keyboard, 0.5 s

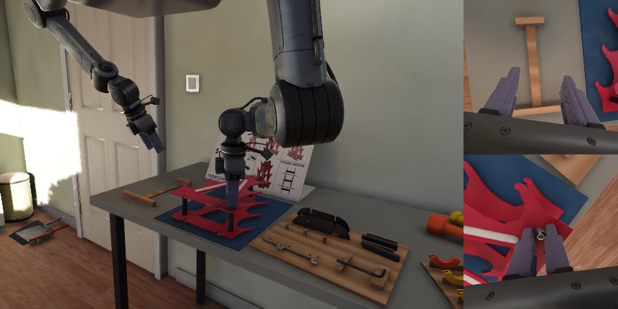R 11 303 738, 0 100 0, 12 0 -99, 16. L -259 225 1003, 35 88 31, 67 0 -74, 53. Base. Camera 400, 1 24 97, 100 -4 0

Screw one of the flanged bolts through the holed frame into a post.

R> a1 q4
